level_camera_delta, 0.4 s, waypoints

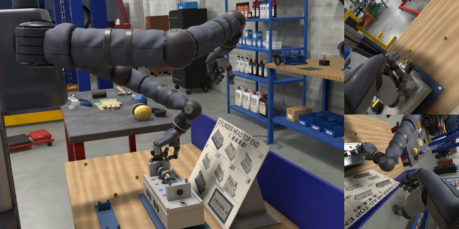R 161 218 1348, 32 92 23, -66 4 75, 44, tips 15 17 124, 21 76 126, 4 76 125, -12 77 122, -27 78 110. L -52 527 1445, 0 100 0, 100 0 1, 8, tips 18 -31 106, 18 -63 108, 6 -43 74, -10 -40 66, -22 -40 58. Base. Camera 1452, -1 23 97, 100 5 0

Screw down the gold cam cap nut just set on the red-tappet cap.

R500500500500500500499t500500500i500501500m500501500r500499500l500500500 L503500500500417500499t500500500i500501500m500500500r500500500l501501502 B500500500
